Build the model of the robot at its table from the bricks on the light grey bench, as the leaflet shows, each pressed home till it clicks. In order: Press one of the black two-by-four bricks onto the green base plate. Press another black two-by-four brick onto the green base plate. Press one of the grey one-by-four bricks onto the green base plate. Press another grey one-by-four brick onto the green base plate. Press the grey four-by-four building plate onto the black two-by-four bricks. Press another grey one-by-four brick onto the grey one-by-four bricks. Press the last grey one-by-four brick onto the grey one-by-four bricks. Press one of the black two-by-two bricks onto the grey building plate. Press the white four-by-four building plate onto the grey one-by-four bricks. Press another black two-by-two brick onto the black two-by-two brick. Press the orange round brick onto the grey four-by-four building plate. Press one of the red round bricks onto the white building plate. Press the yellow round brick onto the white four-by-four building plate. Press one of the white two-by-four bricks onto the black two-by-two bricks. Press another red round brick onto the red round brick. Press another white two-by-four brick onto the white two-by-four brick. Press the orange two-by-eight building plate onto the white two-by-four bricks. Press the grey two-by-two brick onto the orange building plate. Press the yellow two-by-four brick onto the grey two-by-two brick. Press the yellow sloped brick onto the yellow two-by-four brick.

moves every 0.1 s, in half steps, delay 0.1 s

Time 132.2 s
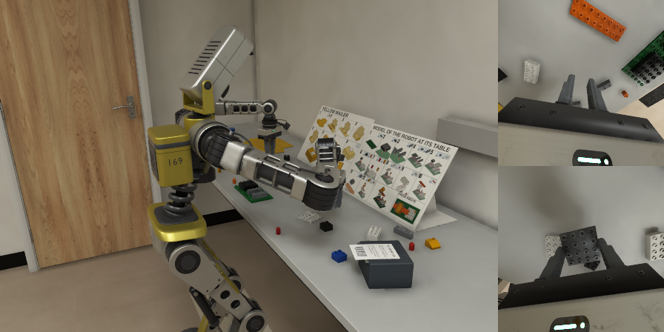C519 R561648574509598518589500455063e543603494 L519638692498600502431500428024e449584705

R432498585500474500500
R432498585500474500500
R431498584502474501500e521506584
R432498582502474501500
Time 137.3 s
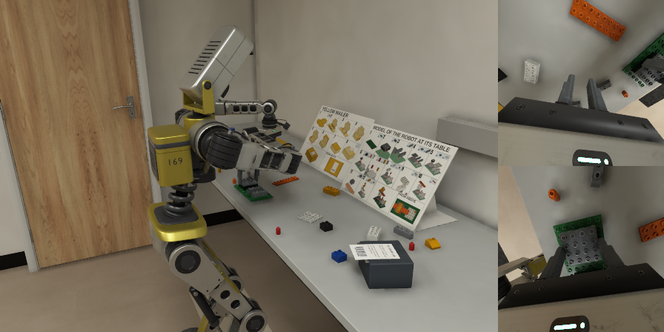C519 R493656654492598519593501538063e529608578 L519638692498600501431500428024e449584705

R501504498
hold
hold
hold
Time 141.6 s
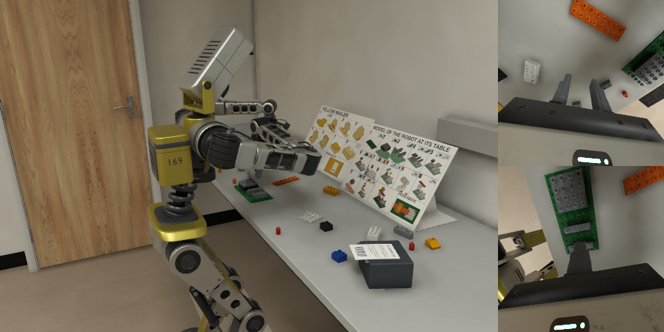C519 R505642629494599513591500541000e542604562 L519638692498600501431500428035e449584705

R545494398492496497500
R543494397492496497500
R543494397490496496500e527466401
R545496398492496497500e519460399
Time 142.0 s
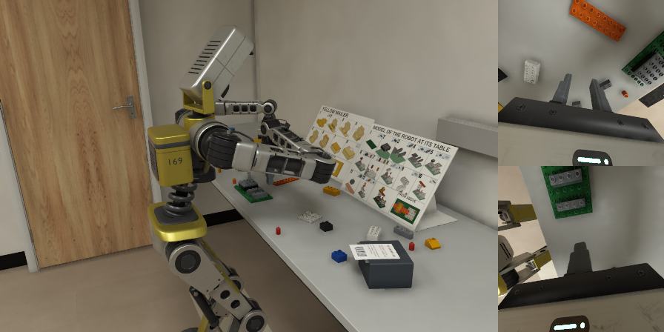C519 R515641607496600508590500544000e549604543 L519638692498600501431500428035e449584705

R545494398492496497500e508474394
R545494398492496497500
R543494402492496497500
R538494413492498497500
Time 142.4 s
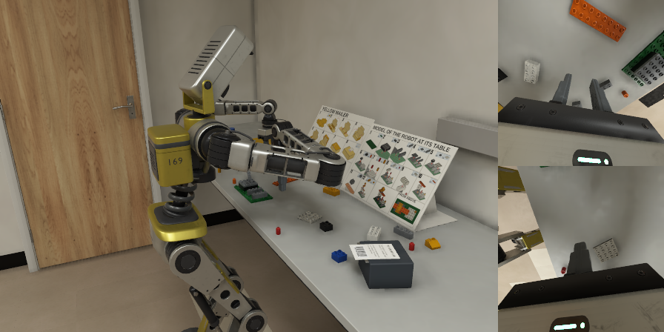C519 R526639585499600503589500546000e552597520 L519638692498600501431500428035e449584705

R529496431494498498500 L497502501500502500500
R517498461 L481504497500514500500
L462508493500528500500
R500500500 L453510489498534499500
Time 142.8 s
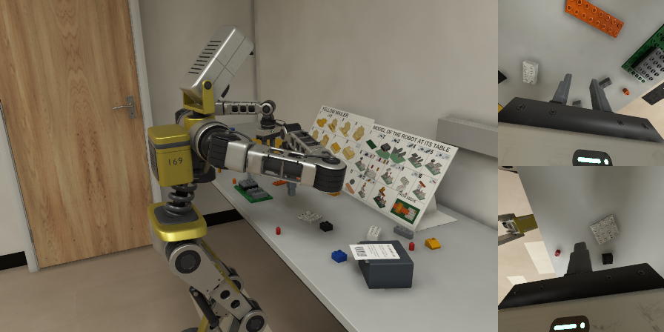C519 R531638573500600500588500547000e549595504 L516639692498600502426500433035e447584705

L453512489498536499500
L453512489498536499500
L451514491500536500500
L451514491500536500500
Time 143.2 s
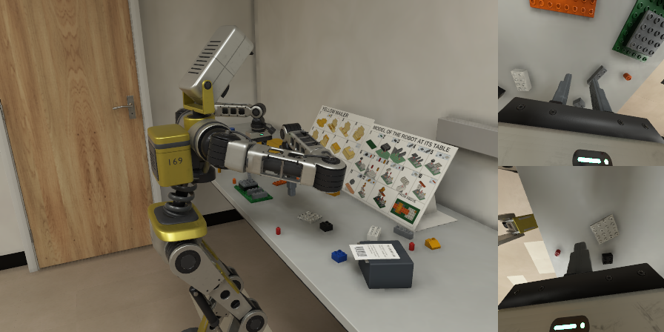C519 R531638573500600500588500547000e549595504 L506641689500600501411500455035e437585706

L453516492499536502500
L454518490497536501500
L459522491498534499500
L471530494500524500500
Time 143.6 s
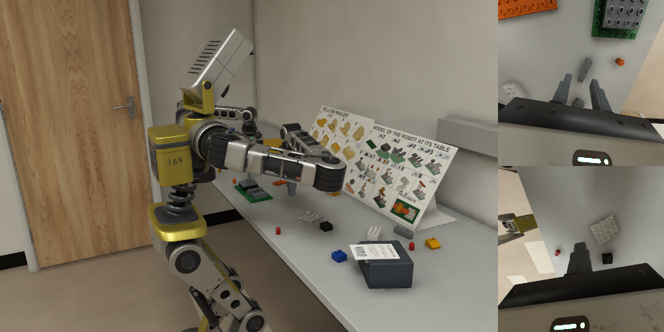C519 R531639573500600500588500547000e549595504 L496645687500600500402500481035e427585705

L487534499499514502500
L496524500
hold
hold
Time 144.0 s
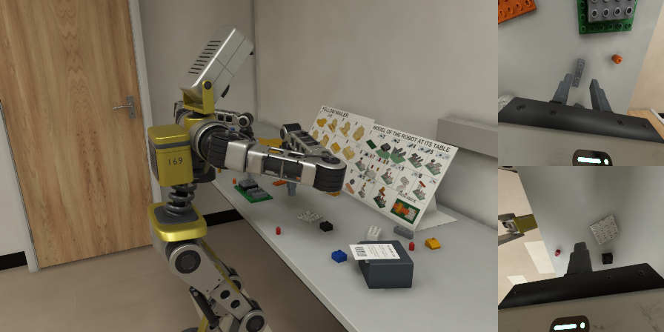C519 R531639573500600500588500547000e549595504 L493651686500600499400500490035e424585704

hold
L505526508501504498500
L509550513501506498500
L506554509500504500500
L503542502
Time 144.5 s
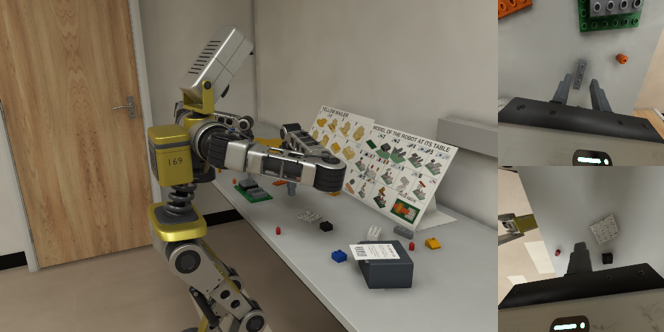C519 R531638573500600500588500547000e549595504 L494656688500600500400500493035e425586705

L500524500
L500506500500500500500
hold
L500500500500500500465
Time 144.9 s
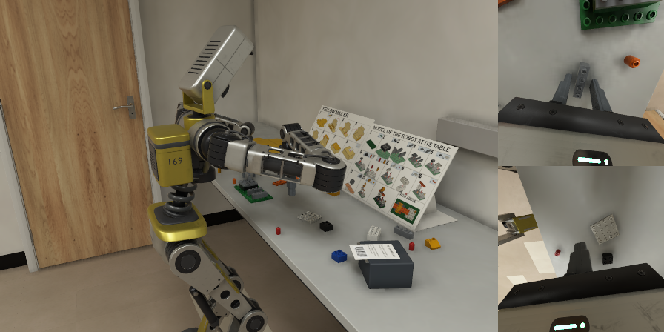C519 R531638573500600500588500547000e549595504 L494662688500600500400500493035e426588705

L500500500
hold
hold
hold
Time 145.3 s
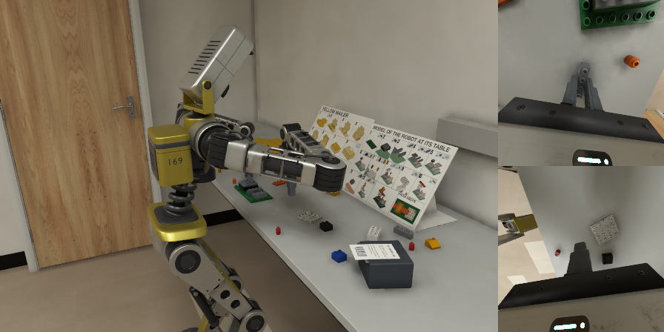C519 R531639573500600500588500547000e549595504 L494662688500600500400500493014e426588705

hold
L501478498500506500500
L502456494500512500500
L502452482500522500500
L502458471500530500500
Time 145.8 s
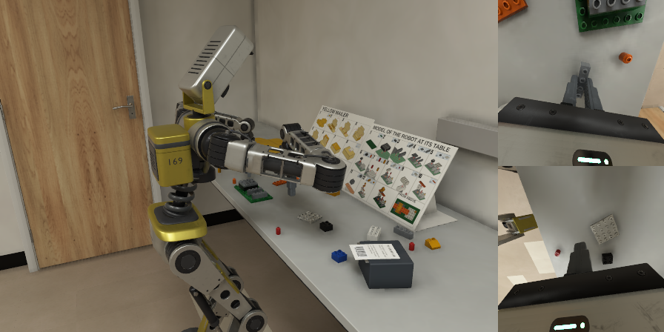C519 R531638573500600500588500547000e549595504 L495656687500600500400500500014e426587705

L504468460500534500500
L504476453500536500500
L504482448500536500500
L505486447500534500500e534498502
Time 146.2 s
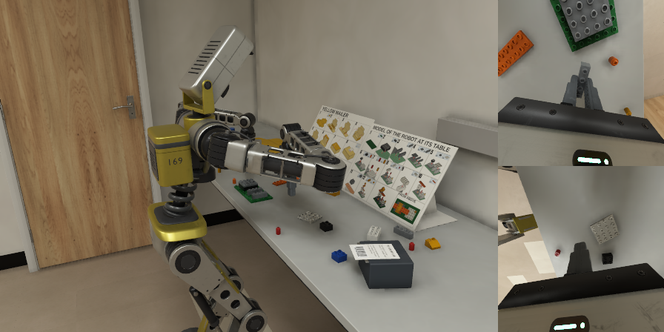C519 R531639573500600500588500547000e549595504 L495649678500600500403500526014e428586705

L505490447499534502500e538494503
L505492447499534502500
L505494447500534500500
L506496445500536500500
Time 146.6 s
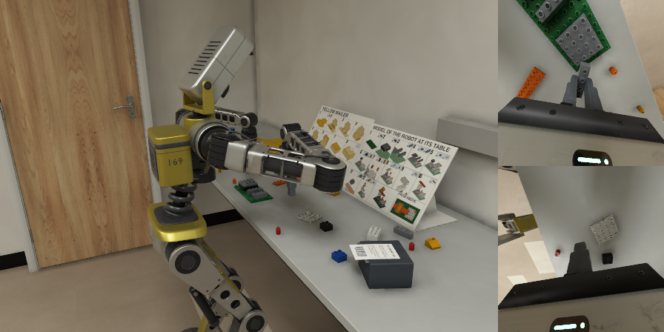C519 R531639573500600500588500547000e549595504 L497647666500600500413500550014e435586706

L505498444500536500500
L505498444500534500500
L505498447498534499500
L505500447498534499500
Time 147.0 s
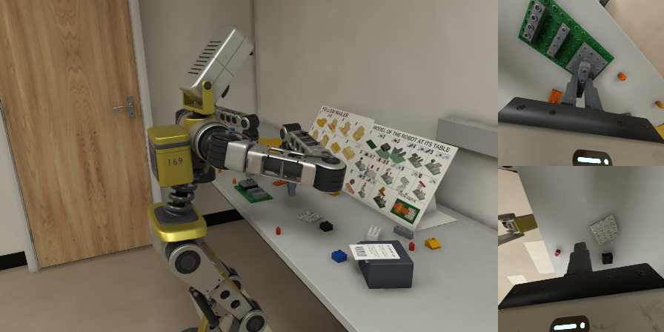C519 R531638573500600500588500547000e549595504 L498646654500600500429500571014e446587706

L506500445500534500500
L506502445500534500500
L505508447500534500500
L504516453500534500500
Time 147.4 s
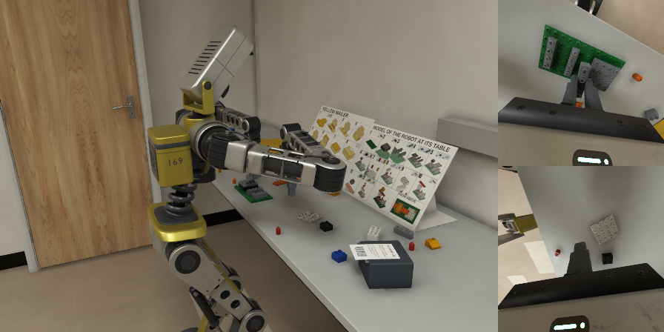C519 R531639573500600500588500547000e549595504 L500647643500600500450500587014e458588703

L502526471500522500500
L500532488497510501500
L501520498
L500506500500500500500
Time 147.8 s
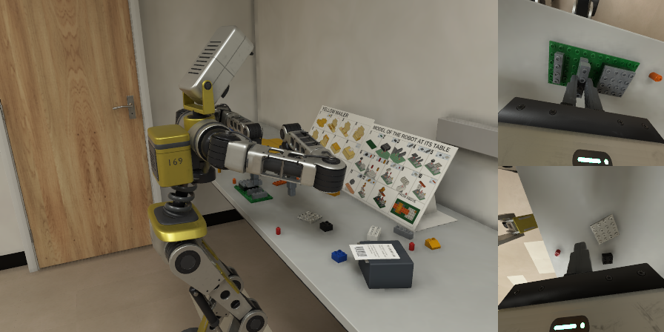C519 R531639573500600500588500547000e549595504 L500652637500600499463500593014e465591700

L500500500
hold
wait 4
L503506499
L501512498501498498500
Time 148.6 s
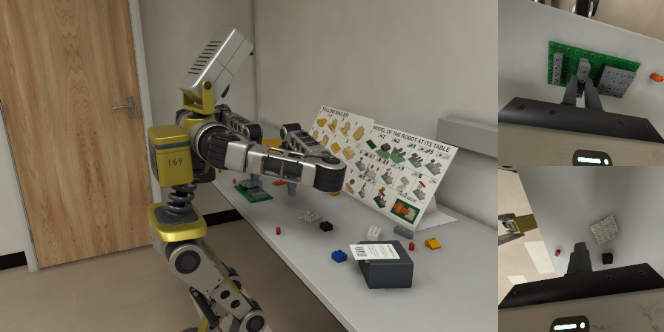C519 R531639573500600500588500547000e549595504 L500652637500600500463500593014e465592700

L501514498
L500512500
L499512502
L497514501
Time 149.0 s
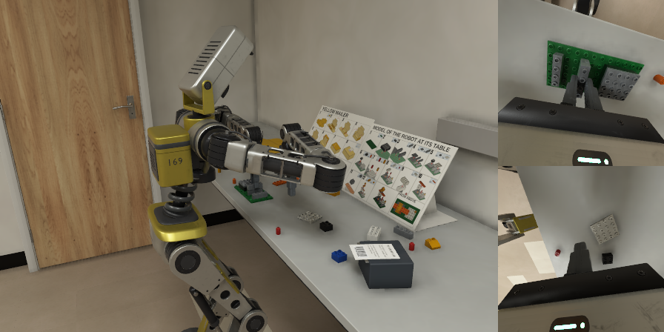C519 R531638573500600500588500547000e549595504 L501655637501600500462500592014e466593700

L497520501
L497522501
L496522502
L496522502502500501500
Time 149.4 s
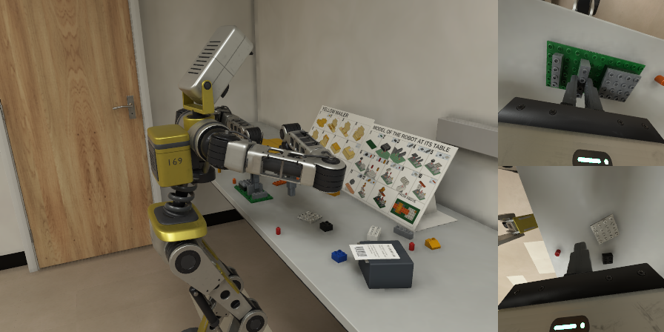C519 R531639573500600500588500547000e549595504 L501655637501600500462500592014e465593700

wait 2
L499512502
L500504500502500501510e504496500
L500502500e504494500
hold
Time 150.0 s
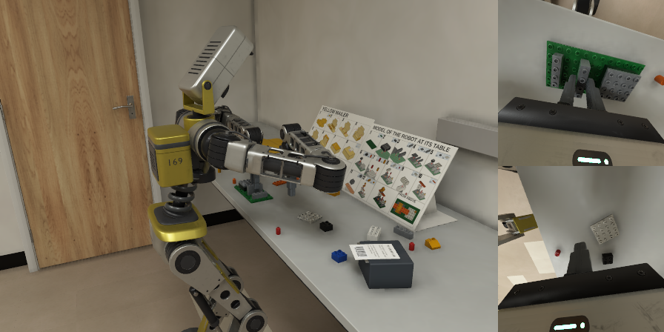C519 R531639573500600500588500547000e549596504 L501656637500600500462500593024e466593700

L500498500500500500500
hold
hold
hold
R525502490500500500536 L500478500
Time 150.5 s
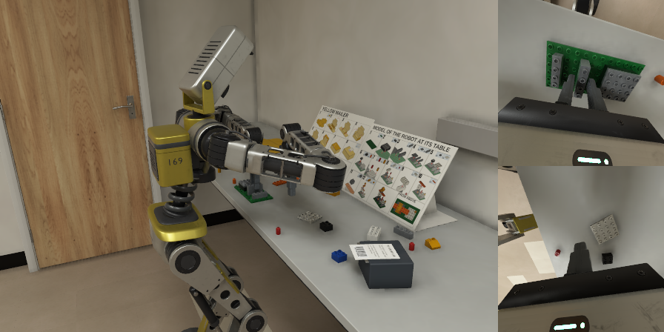C519 R531638573500600500588500547000e549595504 L501655637500600500462500593024e466593700

R554504477500498500500 L504458505500496500500
R578506466 L523454524500486500500
R590506462 L541462544500474500500
R599506459 L551470558500468500500
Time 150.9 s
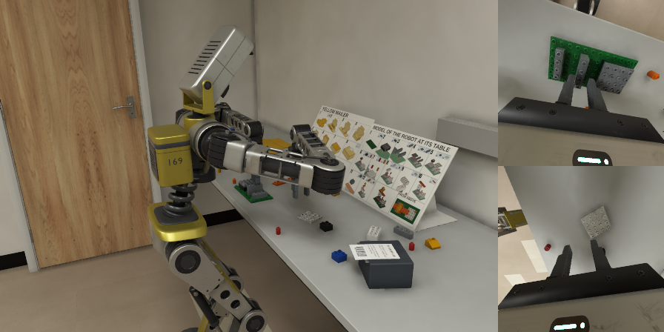C519 R542639569499600500588500548036e547595498 L503648639500600500458500591024e465589701

R600506457501498498500 L556476561500468500500
R600506457 L558480562500468500500
R602508458498498499500 L558482562500468500500
R602508458498498499500 L558484562500468500500
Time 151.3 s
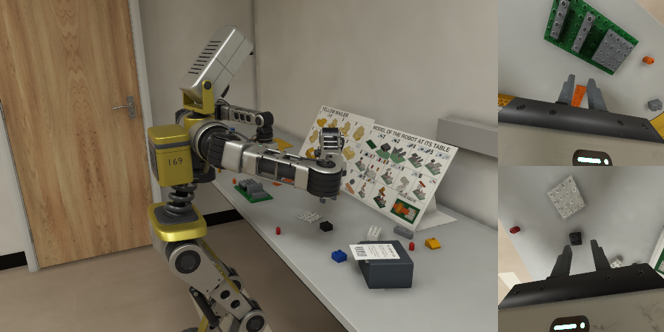C519 R563640561500600501587500549036e544594492 L514643652500600500437500578024e462586702

R602506458e506490506 L556484561500468500500e505488496
R602506458501498498500 L550486555501472498500e508484498
R601506460 L542488546501476498500e507492497
R601510460 L523494527500486500500
